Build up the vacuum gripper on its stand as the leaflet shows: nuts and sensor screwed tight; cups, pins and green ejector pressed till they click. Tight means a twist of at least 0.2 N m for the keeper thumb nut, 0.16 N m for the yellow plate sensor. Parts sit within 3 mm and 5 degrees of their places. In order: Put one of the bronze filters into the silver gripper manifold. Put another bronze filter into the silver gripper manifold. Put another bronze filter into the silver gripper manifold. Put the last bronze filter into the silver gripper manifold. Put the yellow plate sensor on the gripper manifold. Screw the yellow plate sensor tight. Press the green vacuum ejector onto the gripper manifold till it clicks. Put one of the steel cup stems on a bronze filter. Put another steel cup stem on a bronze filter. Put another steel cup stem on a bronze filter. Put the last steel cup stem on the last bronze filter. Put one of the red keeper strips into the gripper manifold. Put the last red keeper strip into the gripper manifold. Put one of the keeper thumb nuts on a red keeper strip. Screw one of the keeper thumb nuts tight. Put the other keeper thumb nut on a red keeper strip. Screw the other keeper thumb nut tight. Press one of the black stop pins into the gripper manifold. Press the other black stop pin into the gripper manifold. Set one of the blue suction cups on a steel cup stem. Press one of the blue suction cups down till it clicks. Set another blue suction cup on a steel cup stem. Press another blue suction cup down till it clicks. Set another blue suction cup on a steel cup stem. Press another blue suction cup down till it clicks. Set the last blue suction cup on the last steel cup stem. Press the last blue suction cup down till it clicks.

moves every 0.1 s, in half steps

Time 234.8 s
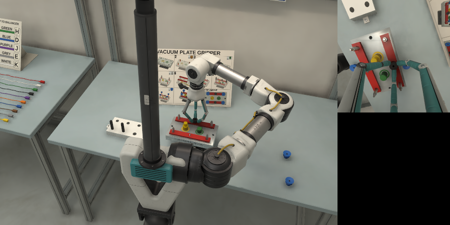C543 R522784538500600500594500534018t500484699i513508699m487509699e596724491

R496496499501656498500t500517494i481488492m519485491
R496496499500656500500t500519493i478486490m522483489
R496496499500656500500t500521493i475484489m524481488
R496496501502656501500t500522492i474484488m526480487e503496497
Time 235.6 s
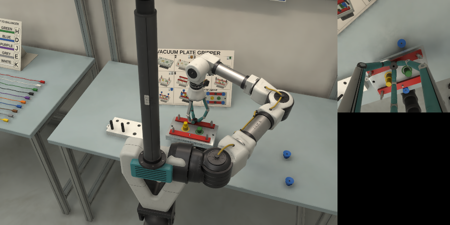C543 R522784538500600499525499403018t500484699i513509699m487509699e596722491

R497496501500658500500
R497496501501658498500
R497496501500658500500e504490495
R497496501503656499500m524479487
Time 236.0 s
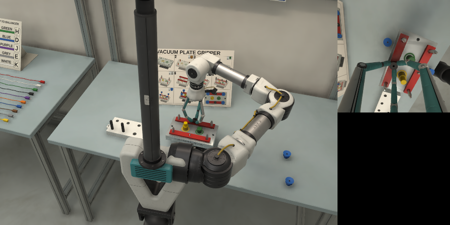C543 R522785538500600499445499416018t500484699i513508699m488509699e596721491

R498496499503656499500
R498496499501656498500
R498496499500656500500
R498496499500654500500
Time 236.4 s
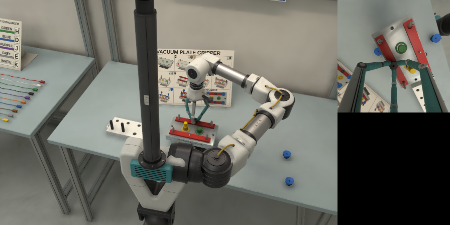C543 R522785538500600500401499484018t500484699i513508699m488508699e596720491

R498496499500640500500
R498496499500622500500e504492495
R498496499500584500500
hold
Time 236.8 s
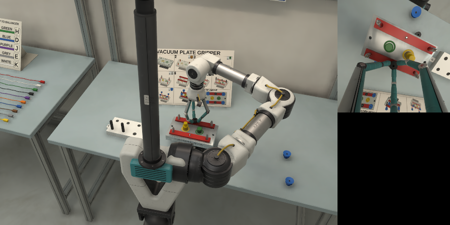C543 R522785538499600500408499540018t500484699i513508699m488508699e597719490

hold
Rm523479487
hold
hold
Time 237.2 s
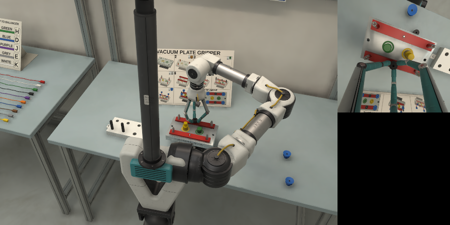C543 R522785538499600500412499548018t500483699i513508699m487508699e597718490

hold
Rt500519494i478485490m519481490
R498496499500502500500t500510498i489492496m510490496
R498496499500504500500t500501500i499500500m501500500
R499498497500486500500t500500499i501501500m499501500
R499498497501454498500t500499499
R499498497501414498500t500498499i501501499m498500499
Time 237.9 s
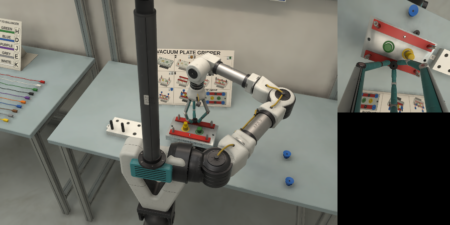C543 R522784538499600500411499546022t500482699i515509700m486509700e597718490

R498498499500382500500t500498500i502500500m498501500
R498498499500362500500t500495500i506502499m494503500
R498498499500352500500i505502500
R497498497500346500500e503506499
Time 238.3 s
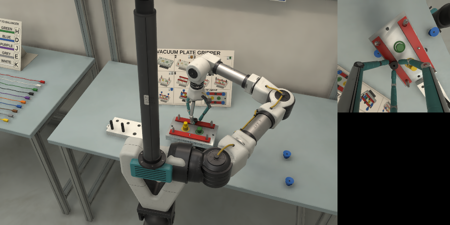C543 R522784538499600500403499478033t500476699i520512699m480511699e597720491

R497498497500344500500
R497498497500344500500
R496498499500344500500
R496498499500344500500
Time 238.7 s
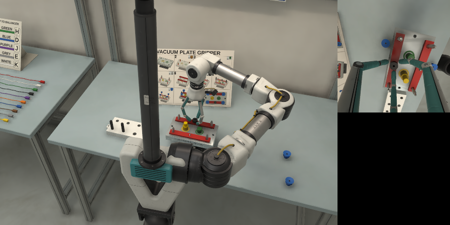C543 R522784538500600499442499419035t500476699i521512699m479512699e597721491

R496498499502344501500
R496498499502344501500e503504497
R499498497500344500500
R499498497500344500500
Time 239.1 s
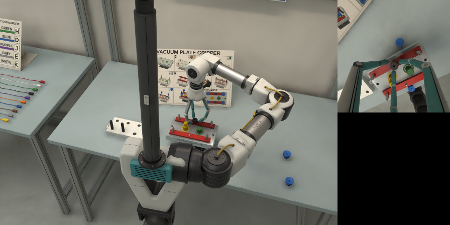C543 R522784538500600499531500405035t500476699i521512699m479512699e596722491

R498498499500344500500
R496498499500344500500
R496498499500344500500
R497496497500344500500
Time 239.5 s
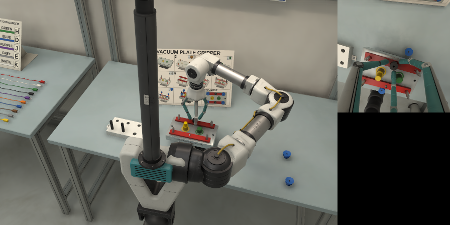C543 R522785538500600499591499459035t500476699i521512699m479512699e596723491

R497496497500344500500e506502495
R499498497500344500500
R498498499500344500500
R498498499500344500500
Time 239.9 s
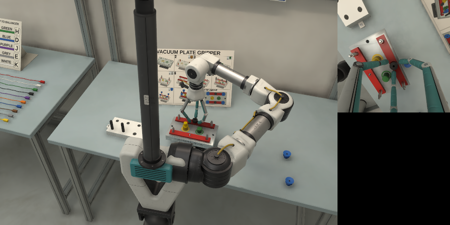C543 R522784538501600500596499530035t500476699i521512699m479512699e596723491

R498498499500344500500
R498498499500344500500
R499498497500344500500e506502494
R497498497500344500500
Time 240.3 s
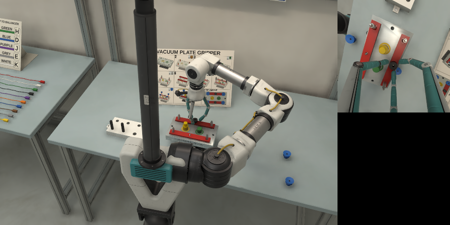C543 R522784538500600500533499594035t500476699i521512699m479512699e596724491

R497498497500344500500
R496498499500352500500t500504500i495498500m504498500
R498498499500364500500t500510500i491495500m509495500
R498498499500394500500t500502500i496498499m504498499
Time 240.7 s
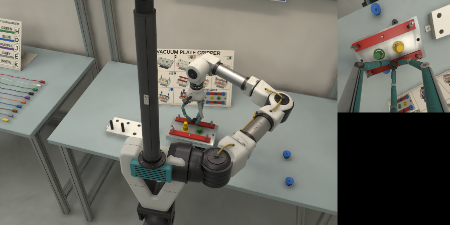C543 R522785538500600501455499590025t500481699i517510699m483510699e597725491

Rt500509498i488493496m513493496
R498498499500480500500t500516494i479488491m521488491
R498498499500516500500t500518494i479487492
R496496499500554500500t500513496i484490494m516492494
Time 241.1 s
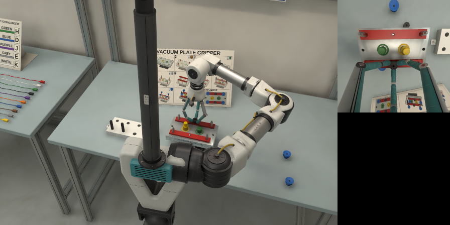C543 R522785538499600500434499575019t500483698i514508698m487507698e597725491

R496496499500592500500
R496496499500624500500m515490494e503492497
R496496499500644500500i483493494m514489494
R496496499500652500500
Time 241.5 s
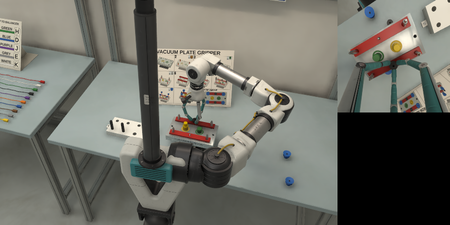C543 R522785538500600500486499599019t500483698i514507698m487508698e597724491

R496498499500654500500t500513495i482492493m515489493
R496498499500656500500t500515495i480491492m518487492
R496498499500656500500t500513496i484493494m515489494
R496496499500656500500t500514495i481491492m518488492e503492497
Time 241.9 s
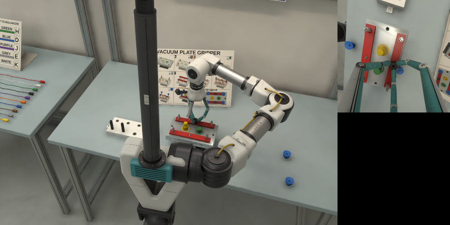C543 R522785538500600500563500578019t500483698i514507698m486508698e596724491

R496496499500656500500t500513496i483491494m517488493
R496496499500656500500t500515495i480490492m520486491
R496496499500656500500t500517494i477488491m522485490
R496496499500656500500t500518494i476488490m523484489
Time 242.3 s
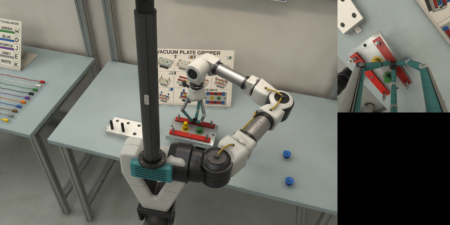C543 R522785538500600500600500506019t500483698i514507698m486508698e596723491

R496496499501656498500
R496496499501656498500
R496496499500656500500e501492498
R496496499500656500500
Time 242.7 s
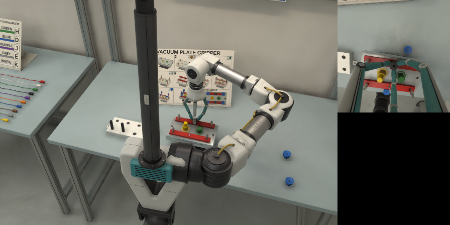C543 R522785538501600499572499430019t500484698i514508698m487508698e596722491

R498496499500656500500
R498496499500656500500
R498496499500656500500
R498496499500658500500i474488489m522482489
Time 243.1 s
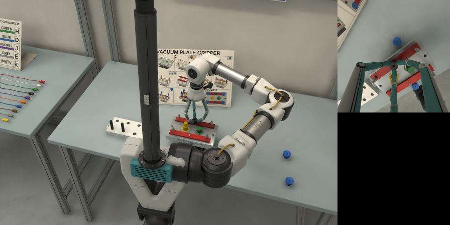C543 R522785538500600499497499400019t500484698i514507698m487509698e596722491

R498496499501658498500e506492494
R498498499501658498500i473491489m521480489
R498496499501656498500
R498496499500640500500i471494489m519477489
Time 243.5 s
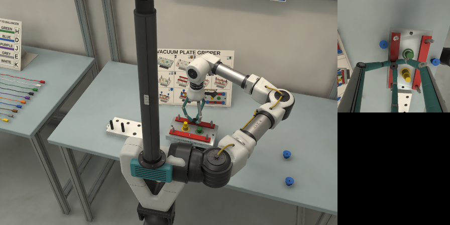C543 R522785538500600499431499427018t500484698i516504698m490511698e596720491

R498496499500612500500i469497489m517476489
R498498499500576500500i468499489m515474489
Ri467501489m514472489
R498498499500520500500
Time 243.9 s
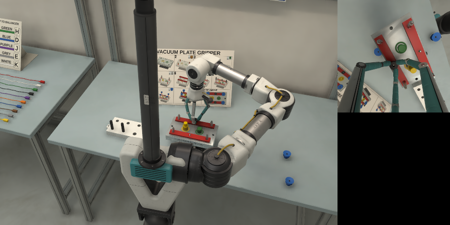C543 R522785538499600500402499478018t500484698i515506698m492512698e597720491

Ri470496489m511471490
hold
Rt501518494m511470489
hold
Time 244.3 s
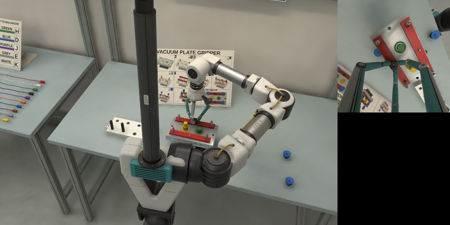C543 R522785538499600500402499481018t500484698i514507698m492512698e597720491

R498496499500512500500t501518494m511469489
R498496499500532500500
R498496499500550500500
R498498499501560498500
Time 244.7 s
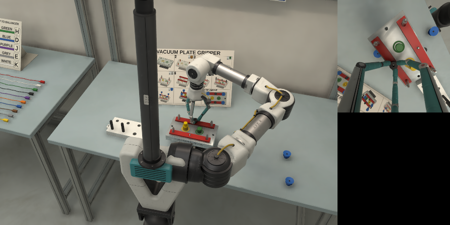C543 R522785538499600500400499492018t500483698i514507698m491511698e597720491

R499498497501554498500e503494497
R499498497500538500500
hold
hold
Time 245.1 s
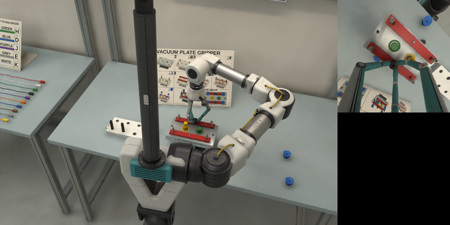C543 R522785538499600500401499515018t500483698i514507698m492511698e597719490

Rt501519493i470496488m510470489
hold
hold
R499496497500504500500t501510497i485497495m508488496
R499496497500502500500t500501500i500500501m500500501
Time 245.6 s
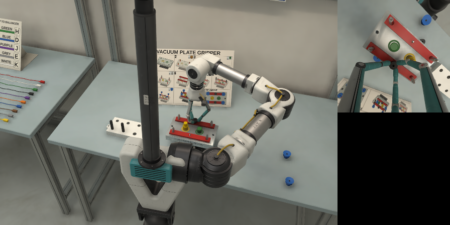C543 R522785538499600500401499516019t500483698i515507698m493513698e597719490

R499496497500482500500t500499500i501501500m499500500
R499498497500454500500t500498500i500501500m497499500
R498498499500414500500t500498500i501501499m497499499
R498498499500382500500t500497500i502501500m497499500
